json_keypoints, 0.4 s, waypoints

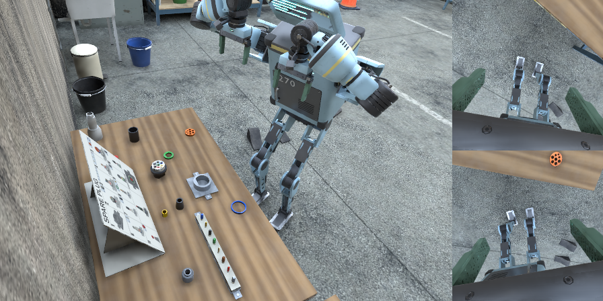R 399 -166 430, 0 0 -100, 0 -100 0, 110. L 416 116 407, 0 0 -100, 0 -100 0, 110. Base. Camera 1306 527 954, -59 -44 -67, -65 75 8
{"right": {"points": [399.0, -166.2, 550.3, 398.9, -101.2, 430.3, 398.9, -231.2, 430.3]}, "left": {"points": [416.3, 115.9, 527.2, 416.3, 50.7, 407.4, 416.2, 180.7, 407.1]}, "base": [0.0, 0.0, 0.000]}

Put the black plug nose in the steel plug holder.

{"right": {"points": [398.9, -166.2, 550.9, 399.0, -101.1, 430.9, 399.0, -231.1, 430.9]}, "left": {"points": [416.7, 115.5, 527.5, 416.8, 50.3, 407.6, 416.7, 180.3, 407.4]}, "base": [29.2, 15.4, -0.051]}
